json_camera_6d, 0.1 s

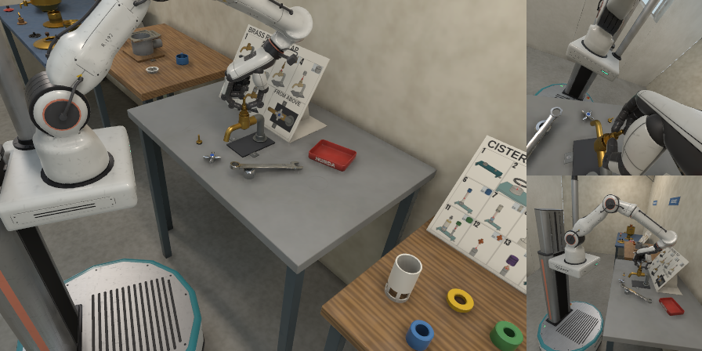R -65 -207 1201, -9 78 62, -99 -2 -11, 4, tips 25 45 155, 26 79 158, 9 62 105, -14 57 94, -30 55 85. Base. Camera 1570, 4 -78 -62
{"arm": {"position": [-0.065, -0.207, 1.201], "rotation": [0.070, 0.622, -0.780, -0.994, -0.024, -0.108], "gripper": 0.004, "thumb": [0.025, 0.045, 0.155], "index": [0.026, 0.079, 0.158], "middle": [0.009, 0.062, 0.105], "ring": [-0.014, 0.057, 0.094], "little": [-0.030, 0.055, 0.085]}, "base": [0.000, 0.000, 0.000]}

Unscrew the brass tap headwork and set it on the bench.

{"arm": {"position": [-0.064, -0.206, 1.200], "rotation": [0.407, 0.578, -0.707, -0.910, 0.187, -0.370], "gripper": 0.000, "thumb": [0.026, 0.055, 0.151], "index": [0.028, 0.071, 0.152], "middle": [0.009, 0.062, 0.101], "ring": [-0.014, 0.057, 0.090], "little": [-0.029, 0.055, 0.081]}, "base": [0.000, 0.000, 0.000]}
